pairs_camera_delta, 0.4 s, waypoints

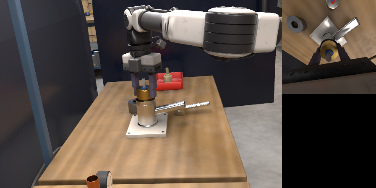R 12 -4 978, 10 94 32, 81 11 -57, 50. Base. Camera 431, -10 -94 -33

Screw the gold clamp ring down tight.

position x=-1 y=+1 z=+0 rotation rx=+5.3 ry=+48.7 rz=+16.9 grip=-14 | base forward=+0 left=+0 turn_left=+0.0
